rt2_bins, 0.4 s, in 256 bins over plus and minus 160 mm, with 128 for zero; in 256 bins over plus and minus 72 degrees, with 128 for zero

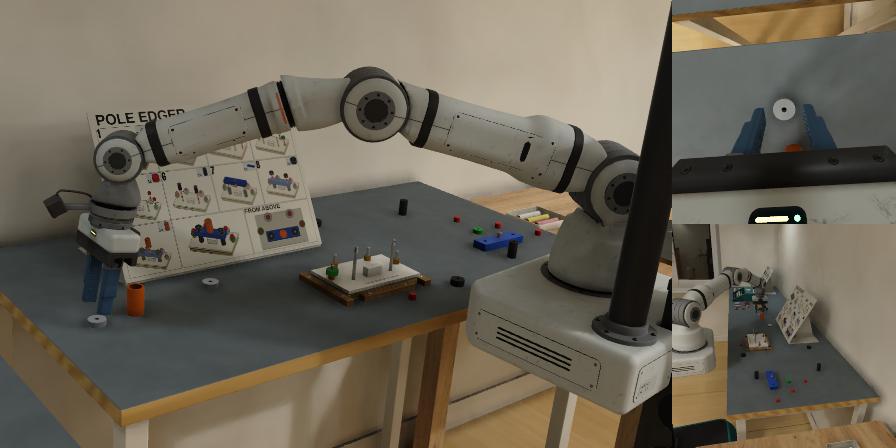R 529 622 40, 2 17 -99, 100 -10 0, 42. Base. Camera -563 1262 614, 65 -68 -33, -70 -71 8

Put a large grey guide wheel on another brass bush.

0 128 128 113 128 128 128 159 128 128 128
